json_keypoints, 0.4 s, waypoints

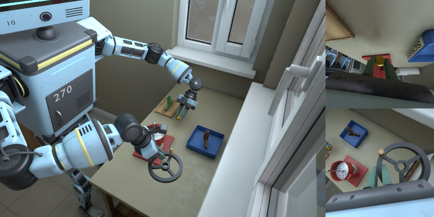R 581 -63 237, 36 38 -85, 73 -69 -1, 13. L 485 335 68, -15 -68 -72, 92 -35 14, 27. Base. Camera 808 -501 877, -35 68 -64, 88 47 2
{"right": {"points": [538.0, -108.9, 339.0, 568.9, -51.6, 236.9, 592.7, -74.1, 236.8]}, "left": {"points": [503.2, 416.1, 154.2, 507.0, 326.3, 71.3, 463.8, 342.9, 64.6]}, "base": [0.0, 0.0, 0.000]}

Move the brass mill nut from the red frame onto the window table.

{"right": {"points": [537.9, -108.8, 339.0, 573.4, -55.9, 236.9, 588.2, -69.9, 236.8]}, "left": {"points": [493.9, 417.3, 172.0, 490.6, 328.3, 90.9, 478.9, 341.1, 80.0]}, "base": [0.0, -0.2, 0.000]}
